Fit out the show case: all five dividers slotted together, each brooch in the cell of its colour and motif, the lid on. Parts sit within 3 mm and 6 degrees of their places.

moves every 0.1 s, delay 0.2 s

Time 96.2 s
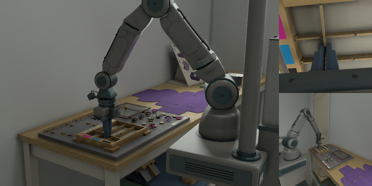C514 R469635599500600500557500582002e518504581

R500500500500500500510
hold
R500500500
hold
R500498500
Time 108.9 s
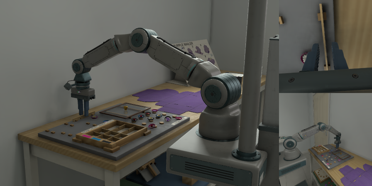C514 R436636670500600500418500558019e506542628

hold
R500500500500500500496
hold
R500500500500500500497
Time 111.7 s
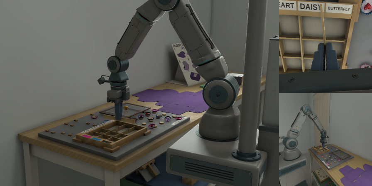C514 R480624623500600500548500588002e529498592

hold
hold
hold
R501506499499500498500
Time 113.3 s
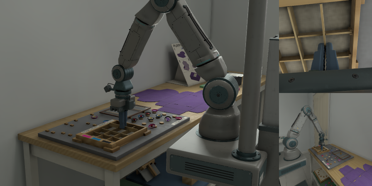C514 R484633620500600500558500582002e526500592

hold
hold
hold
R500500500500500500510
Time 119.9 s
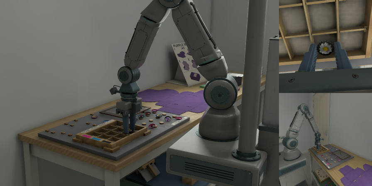C514 R491631607500600500559500581033e531496586

hold
R501493500
R500487501500500500505e509494492
R496486507
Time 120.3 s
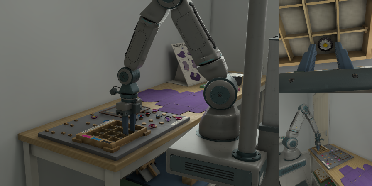C514 R491632607500600500559500581034e530496587

R489490514
R481496527
R476499536
R470500544
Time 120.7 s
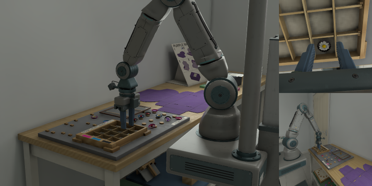C514 R488627611500600500559500581039e532495585

R467500548
R466500551
R465500551
R465499551
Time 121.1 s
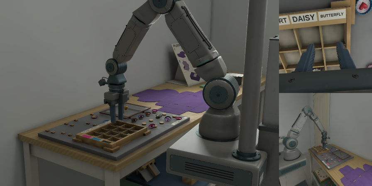C514 R476627629500600500559500581039e525501593

R465499550
R466500550
R466500550
R469500546
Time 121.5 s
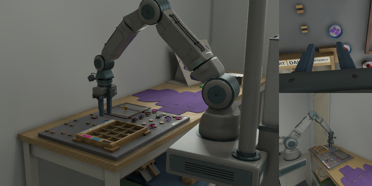C514 R461627650500600500559500581039e516511604

R473500539
R480502529
R486503519
R493503510
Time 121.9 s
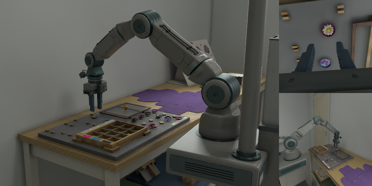C514 R450627667500600500559500581039e508525615

hold
hold
R500499500500499500500
hold
R500500500
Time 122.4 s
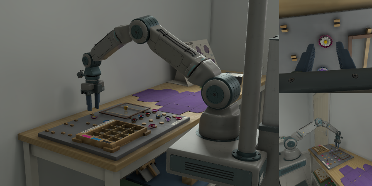C514 R447628671500600500559500581039e506530618

R500502499
R502509498
R503517497501500500497
R503520498
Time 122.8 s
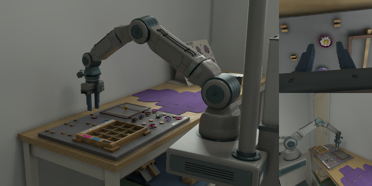C514 R447628671500600500559500581039e506530618

R501518499
R500513500
R500509500500500500497
R500505500
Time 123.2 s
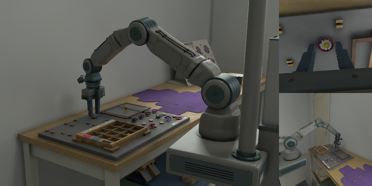C514 R448635670500600501559499581036e505532618

R500502500500500500497
hold
R500498500
R500489500
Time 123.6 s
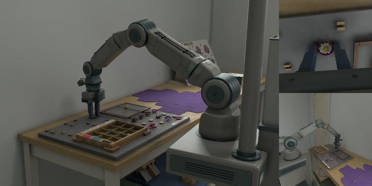C514 R448638670500600501559499581031e504533619

R501479499
R504476492
R508479483
R514485470
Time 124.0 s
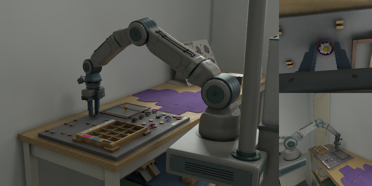C514 R448634670500600501559499581031e505531618

R519490460
R523496450499500500500
R525499446
R526500444
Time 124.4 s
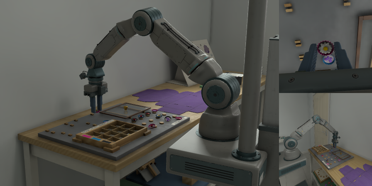C514 R453627659500600501559499581031e510520611

R525500444
R523500448
R520501456
R515504468
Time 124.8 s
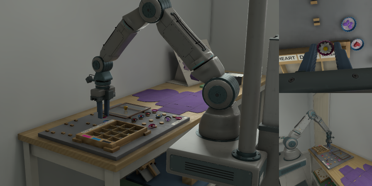C514 R463627637500600500558500581031e517508599

R510508479
R505507489
hold
hold
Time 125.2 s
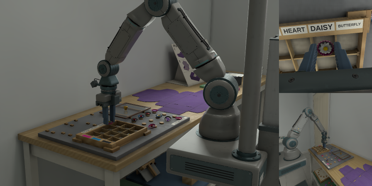C514 R469629622500600500558500581031e520503592

hold
hold
R500503500
R501507500
R501508501
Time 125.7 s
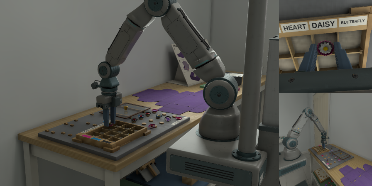C514 R470629621500600500558500581031e520503592

R500506501500500500503
hold
hold
hold
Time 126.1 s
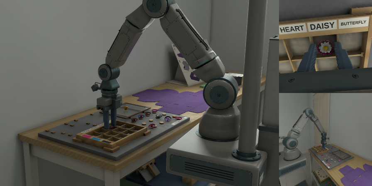C514 R470632622500600500558500581034e519505593

R500493499
R501487500500500500505
R506486505
R513491512
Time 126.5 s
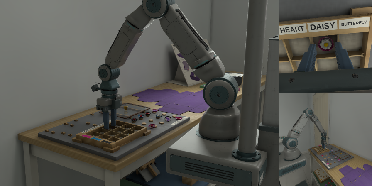C514 R470631622500600500558500581034e519504592

R523495521
R531498528
R537500534
R540501537
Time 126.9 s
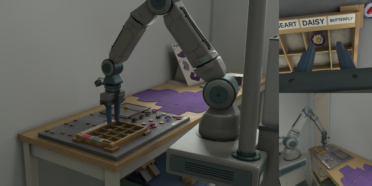C514 R475627626500600500558500581039e524501594

R542500538
R543500539
R543500539
R543500539
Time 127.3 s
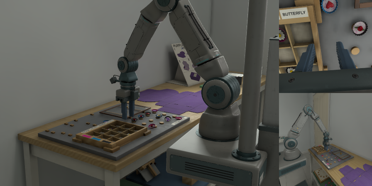C514 R491627641500600500558500581039e531500601

R542499538
R541498538
R538498535
R533499530
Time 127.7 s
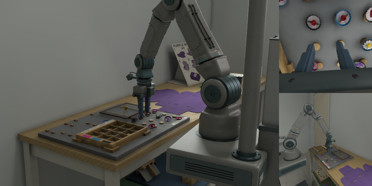C514 R508627657500600500558500581039e539499609

R524499522
R516499515
R508500507
hold
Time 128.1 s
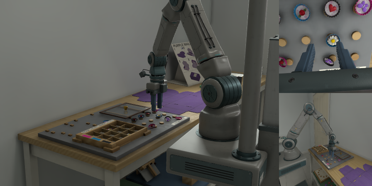C514 R522626669500600500558500581039e544500616

R500500500
hold
R500501500
R499509500
R499517500500500500497
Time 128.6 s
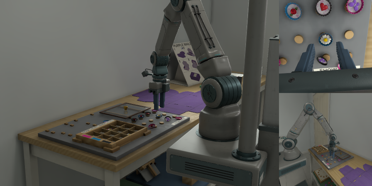C514 R524626671500600500558500581039e545500617

R500520500
R501517500
R501513500
R500509500
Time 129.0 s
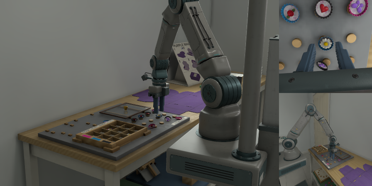C514 R524632671500600500558500581036e543503620

hold
hold
hold
R500500500500500500497
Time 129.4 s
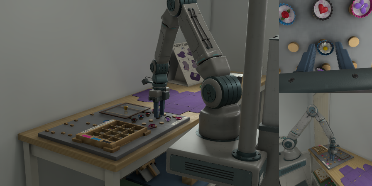C514 R524636671500600500558500581036e542505623

R500500500500500500496
hold
R500500500500500500497
hold
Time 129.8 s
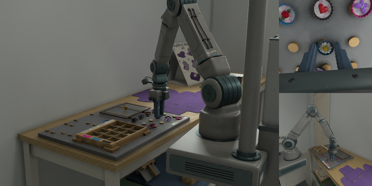C514 R524636671500600500558500581031e542505623

hold
R500494500
R500484500
R497478497500500500496
R493479491500500500509
R486485482
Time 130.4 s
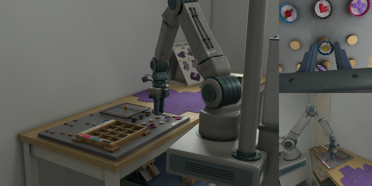C514 R524632671500600500558500581030e543503621

R479492472
R473498464e487494477
R468500459
R466501456500499500500
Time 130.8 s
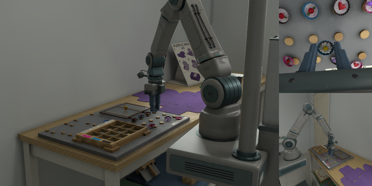C514 R517627662500600500558500581031e543499613

R466500455
R466500456
R466500456
R466500456
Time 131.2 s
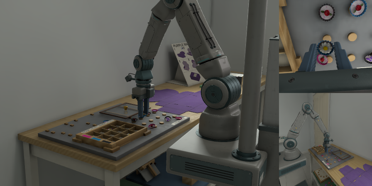C514 R504627644500600500558499582031e537497603

R466500455499499500500
R467500458
R471500462
R477503470
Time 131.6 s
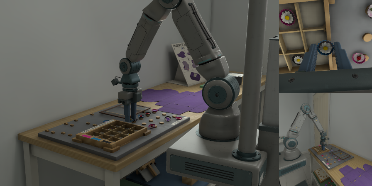C514 R490627626500600500557500582031e532497594

R484507479
R490509488
hold
hold
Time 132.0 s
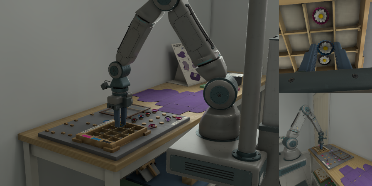C514 R481629615500600500557500582031e527498589

hold
hold
R500503500501500500500
R500506501
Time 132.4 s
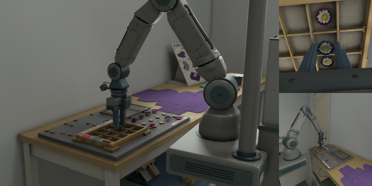C514 R480629614500600500557500582031e526499589

R501507501
R500505501500500500510
R500503500500500500503
R500501500500500500497
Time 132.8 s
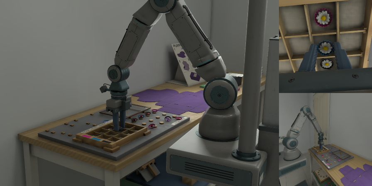C514 R480631614500600500557500582031e525500589

hold
hold
R500500500500500500497
hold
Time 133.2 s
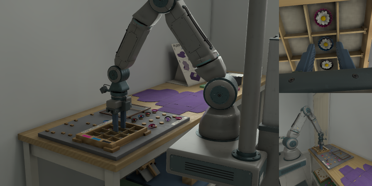C514 R480632615500600500557500582038e524500589

hold
R500493500
R501487501500500500504
R504486507
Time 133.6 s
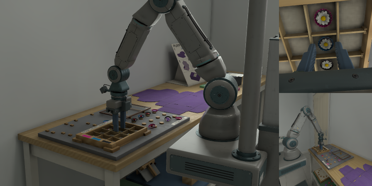C514 R480632614500600500557500582035e524500589

R508491515
R512496527
R517498537
R521500545
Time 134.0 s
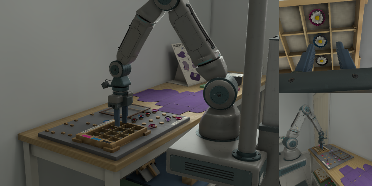C514 R482627618500600500557500582039e528498589

R523500550
R524500552
R524500552
R524500551
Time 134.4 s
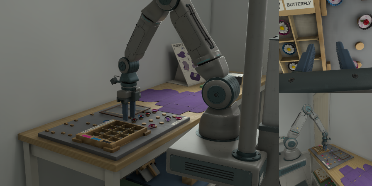C514 R491627637500600500557500582039e531499598

R524499551
R524499552
R523499551
R522499547500500500500
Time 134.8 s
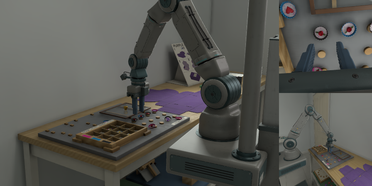C514 R501627658500600500557500582039e534501609

R519498540
R514499530
R509499520
hold
